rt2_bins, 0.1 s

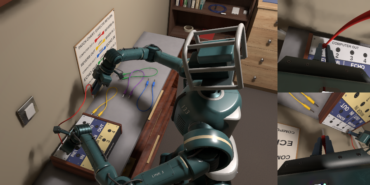R 552 -141 223, 49 28 -82, -50 87 0, 13. L 639 118 107, 57 -15 -81, -26 -97 0, 13. Base. Camera 222 737 1078, 9 -72 -69, -99 -11 -1

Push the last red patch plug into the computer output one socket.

0 128 128 128 128 128 128 255 128 128 124 128 128 128 254 128 128 128
